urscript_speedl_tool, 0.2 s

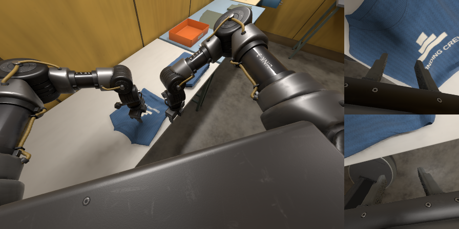R 20 590 325, 4 100 6, 59 -7 81, 64. L -176 587 328, 2 100 6, 13 -6 99, 56. Base. Head -15 60. Camera 1492, 0 87 50, 100 0 0

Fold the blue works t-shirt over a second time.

speedl(in_tool([0.000, 0.000, 0.000, 0.00, 0.00, 0.00]), a=5) # right
rq_move(106) # right
speedl(in_tool([0.007, -0.128, 0.006, 0.01, 0.02, -0.63]), a=5) # left
rq_move(126) # left
set_base([0.000, 0.000, 0.00])
set_head([0.00, 0.00])
